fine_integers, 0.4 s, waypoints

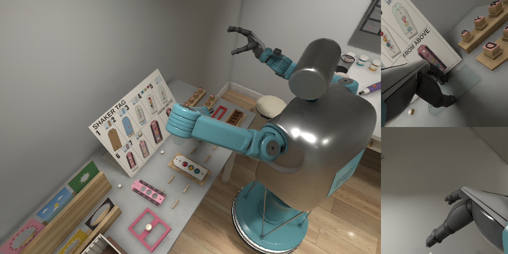R 502 58 422, 52 85 5, 80 -51 33, 96, tips 15 -12 123, 21 106 124, 4 106 125. L 493 316 15, 0 0 -100, -92 -39 0, 41, tips 15 -17 124, 21 -72 125, 4 -75 125. Base. Camera -120 711 975, 50 -36 -79, -58 -82 0
50188,5799,42247,-14647,-11857,-18649,9600,1502,-1191,12311,2122,10562,12426,403,10615,12531,49269,31585,1467,26210,-17282,-6,4124,1473,-1747,12440,2106,-7244,12512,411,-7499,12519,0,0,0

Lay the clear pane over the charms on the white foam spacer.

50206,5809,42228,-14646,-11859,-18649,9600,1501,-1189,12311,2123,10560,12426,403,10614,12531,49266,31588,3020,25982,-17625,5,2632,1568,-3006,12236,2101,-6524,12433,408,-7134,12427,-13,4,0
